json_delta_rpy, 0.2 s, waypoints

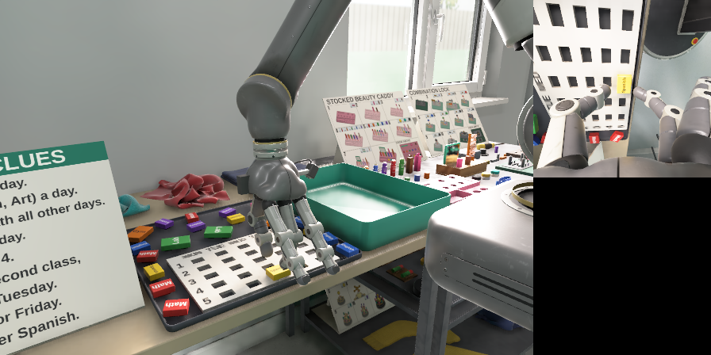R 409 210 61, -7 3 -100, -100 6 8, 38, tips 0 -32 176, 30 120 161, 0 30 178, -30 124 157. Base. Camera -83 562 387, 79 -54 -29, -57 -82 -3

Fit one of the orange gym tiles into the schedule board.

{"arm": {"position": {"x": 28.6, "y": 12.4, "z": 4.9}, "rotation": {"roll": 0.5, "pitch": 0.0, "yaw": -3.5}, "grip": 0.43, "thumb": {"thumb_x": 0.0, "thumb_y": -14.1, "thumb_z": -0.1}, "index": {"index_x": 0.0, "index_y": 4.0, "index_z": -4.0}, "middle": {"middle_x": 0.0, "middle_y": 13.7, "middle_z": -0.1}, "ring": {"ring_x": 0.0, "ring_y": 0.6, "ring_z": -0.7}}, "base": {"forward": -0.1, "left": 0.0, "turn_left": 0.0}}
